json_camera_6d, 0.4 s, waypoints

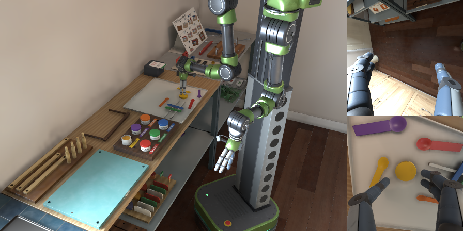R 65 -174 2475, 0 84 54, -9 54 -84, 65, tips 0 -41 145, 12 41 146, -12 41 147. L 229 236 1681, -35 93 11, 43 6 90, 126, tips 0 75 145, 12 -74 147, -12 -74 147. Base. Camera 1305, 0 -83 -56
{"right": {"position": [0.065, -0.174, 2.475], "rotation": [0.996, 0.046, -0.074, -0.087, 0.542, -0.836], "gripper": 0.065, "thumb": [0.000, -0.041, 0.145], "index": [0.012, 0.041, 0.146], "middle": [-0.012, 0.041, 0.147]}, "left": {"position": [0.229, 0.236, 1.681], "rotation": [-0.833, -0.364, 0.415, 0.425, 0.056, 0.903], "gripper": 0.126, "thumb": [0.000, 0.075, 0.145], "index": [0.012, -0.074, 0.147], "middle": [-0.012, -0.074, 0.147]}, "base": [0.000, 0.000, 0.000]}

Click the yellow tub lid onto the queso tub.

{"right": {"position": [0.065, -0.155, 2.486], "rotation": [0.996, 0.046, -0.074, -0.087, 0.543, -0.836], "gripper": 0.065, "thumb": [0.000, -0.041, 0.145], "index": [0.012, 0.041, 0.146], "middle": [-0.012, 0.041, 0.147]}, "left": {"position": [0.229, 0.236, 1.681], "rotation": [-0.834, -0.364, 0.416, 0.426, 0.057, 0.903], "gripper": 0.126, "thumb": [0.000, 0.075, 0.145], "index": [0.012, -0.074, 0.147], "middle": [-0.012, -0.074, 0.147]}, "base": [0.000, 0.000, 0.001]}
